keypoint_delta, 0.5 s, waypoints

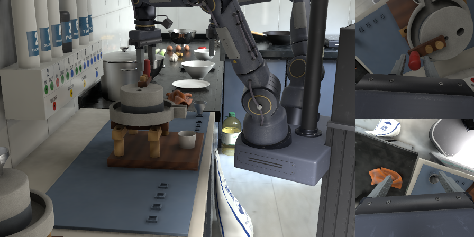R 164 324 1904, 0 100 0, 29 0 -96, 110. L -105 288 1485, 0 100 -1, -60 -1 -80, 42. Base. Camera 565, 0 30 95, 100 0 0

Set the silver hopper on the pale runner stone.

R533500550500500500500500500 L507438510483501478520500526 B500500500
